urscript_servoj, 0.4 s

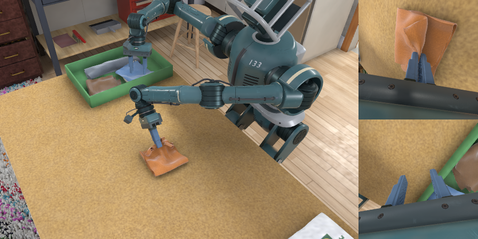R joints 121 75 -109 113 -75 85 -12, 414 -320 163, 15 18 -97, 77 -64 -1, 46. L joints 95 -22 -123 44 -81 107 60, 492 -1 41, 0 67 -74, 0 -74 -67, 4. Torso joints 279. Base. Camera 871 787 999, -37 -62 -69, -86 51 1
servoj([2.1194, 1.3100, -1.8938, 1.9749, -1.3050, 1.4777, -0.2171]) # right
rq_move(149) # right
servoj([1.6577, -0.3900, -2.1539, 0.7615, -1.4138, 1.8668, 1.0427]) # left
rq_move(247) # left
set_torso([0.279])
set_base([0.000, 0.000, 0.0000])

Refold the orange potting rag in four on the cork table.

servoj([1.6601, -0.3895, -2.1489, 0.7586, -1.4121, 1.8635, 1.0400]) # left
rq_move(143) # left
set_base([0.000, 0.000, 0.0003])
